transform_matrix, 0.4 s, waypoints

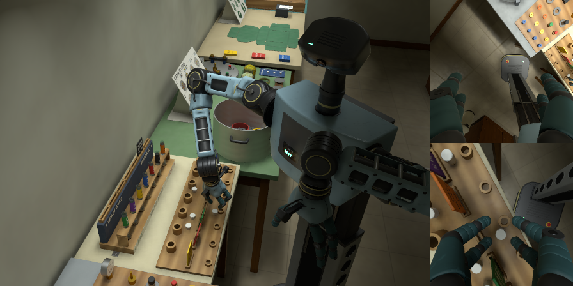R 150 -338 79, -29 -8 -95, -26 96 0, 30, tips 19 -23 131, 19 23 131, -19 22 131, -19 -23 131. L 350 216 526, 0 0 -100, 0 -100 0, 112, tips 19 66 131, 19 -66 131, -19 -66 131, -19 66 131. Base. Camera 853 563 1189, -49 -64 -59, -81 59 2
right matrix: -0.921 -0.263 -0.289 0.150 -0.251 0.965 -0.077 -0.338 0.299 0.002 -0.954 0.079; gripper: 0.030; thumb: 0.019 -0.023 0.131; index: 0.019 0.023 0.131; middle: -0.019 0.022 0.131; ring: -0.019 -0.023 0.131
left matrix: 1.000 0.002 -0.002 0.350 0.002 -1.000 0.000 0.216 -0.002 0.000 -1.000 0.526; gripper: 0.112; thumb: 0.019 0.066 0.131; index: 0.019 -0.066 0.131; middle: -0.019 -0.066 0.131; ring: -0.019 0.066 0.131
base: 0.000 0.000 0.000

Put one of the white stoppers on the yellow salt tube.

right matrix: -0.921 -0.263 -0.286 0.150 -0.252 0.965 -0.075 -0.338 0.296 0.003 -0.955 0.076; gripper: 0.029; middle: -0.019 0.023 0.131; ring: -0.019 -0.022 0.130
left matrix: 1.000 0.002 -0.001 0.350 0.002 -1.000 0.000 0.216 -0.001 0.000 -1.000 0.526
